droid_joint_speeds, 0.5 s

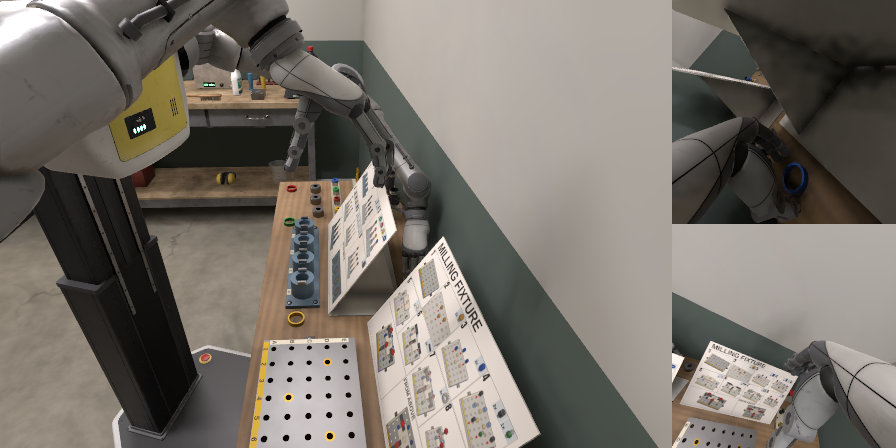R joints 73 64 -42 122 -111 97 -113, 535 -173 519, 0 0 -100, 100 0 0, 104, tips 9 -10 133, 25 112 135, 7 113 135, -11 113 131. L joints 59 40 -91 61 135 -34 -94, 661 228 31, 15 0 -99, -2 100 0, 57, tips 13 -14 134, 25 -87 136, 7 -88 136, -11 -88 132. Torso joints 918. Base. Camera 646 -632 735, -20 81 -55, 97 24 0

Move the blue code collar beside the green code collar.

[0.01, 0.00, 0.00, 0.00, 0.01, 0.00, 0.00, 0.00, 0.000, 0.000, 0.000, 0.000, 0.000, 0.000, 0.000, 0.000, 0.000, 0.000, 0.000, 0.000, -0.01, -0.04, -0.02, -0.09, 0.08, -0.02, -0.08, 0.45, 0.000, 0.000, 0.000, 0.000, 0.000, 0.000, 0.000, 0.002, 0.000, 0.000, 0.003, 0.000, -0.003, 0.000, 0.000, 0.000]
